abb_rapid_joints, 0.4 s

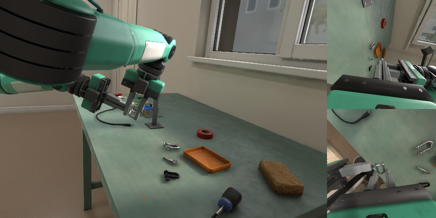R joints 68 31 -69 70 -92 95 -8, 668 -197 116, -23 23 -95, 67 -67 -32, 23. L joints 40 9 -60 89 13 -36 117, 667 -153 125, 66 -66 -35, 25 -24 94, 2. Torso joints 677. Camera 356 -724 301, 61 75 -26, 78 -62 8
T_ROB_R: MoveAbsJ [68.1,31.4,-69.5,70.5,-92.1,94.5,-8.5], vmax, fine, tool0;
T_ROB_R: g_MoveTo 22.7;
T_ROB_L: MoveAbsJ [40.1,9.3,-60.0,89.2,13.3,-35.7,117.4], vmax, fine, tool0;
T_ROB_L: g_MoveTo 1.9;
Set_torso [677.0];

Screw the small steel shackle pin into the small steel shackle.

T_ROB_R: MoveAbsJ [68.1,31.4,-69.3,70.4,-92.0,94.5,-8.4], vmax, fine, tool0;
T_ROB_R: g_MoveTo 0.0;
T_ROB_L: MoveAbsJ [55.6,14.7,-81.0,89.2,4.5,-32.9,92.3], vmax, fine, tool0;
T_ROB_L: g_MoveTo 0.0;
